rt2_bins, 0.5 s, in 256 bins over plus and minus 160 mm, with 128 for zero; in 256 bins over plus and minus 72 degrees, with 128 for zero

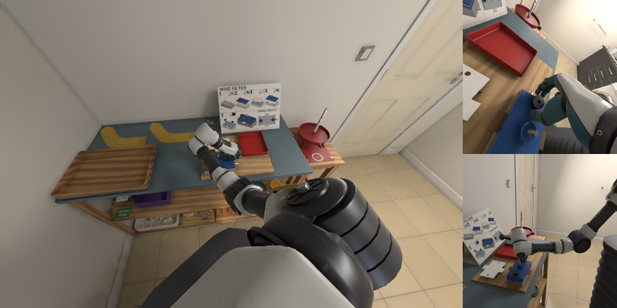R 451 -388 894, 0 0 -100, -58 -82 0, 37, tips 15 21 124, 24 73 125, 7 73 125, -10 40 66, -22 40 59. Base. Head -41 50. Camera 52 -54 1539, 49 -42 -77, -65 -76 0

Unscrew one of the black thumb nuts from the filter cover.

0 128 128 128 128 128 128 175 128 132 128 128 124 128 129 125 128 128 128 128 128 128 128 128 128 128 128 128
